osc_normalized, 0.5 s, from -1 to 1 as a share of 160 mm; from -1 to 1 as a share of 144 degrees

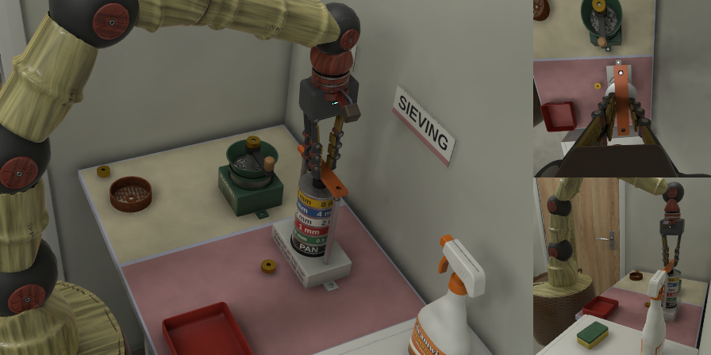R 606 18 248, 5 0 -100, 99 -10 5, 25. Camera -75 -809 1088, 43 64 -64, 86 -51 7

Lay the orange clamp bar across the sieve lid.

[-0.001, -0.006, -0.064, 0.000, 0.000, 0.000, 0.70]
